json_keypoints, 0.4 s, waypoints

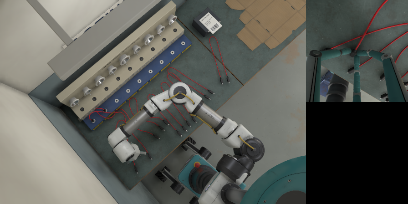R 444 132 21, -12 -8 -99, 12 -99 6, 12, tips 0 -24 198, 6 3 199, -6 3 200. Base. Camera 381 68 1525, 12 -13 -98, -76 -64 0
{"arm": {"points": [458.1, 141.4, 140.1, 441.8, 148.0, 20.4, 445.5, 116.4, 22.4], "thumb": [0.0, -23.9, 198.2], "index": [6.2, 2.6, 199.2], "middle": [-5.7, 3.0, 199.6]}, "base": [0.0, 0.0, 0.000]}

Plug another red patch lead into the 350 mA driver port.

{"arm": {"points": [446.9, 143.6, 142.9, 442.2, 149.1, 22.1, 448.1, 117.9, 24.6], "thumb": [0.0, -24.1, 198.4], "index": [6.1, 2.4, 199.6], "middle": [-5.3, 2.9, 199.5]}, "base": [0.0, 0.5, 0.000]}
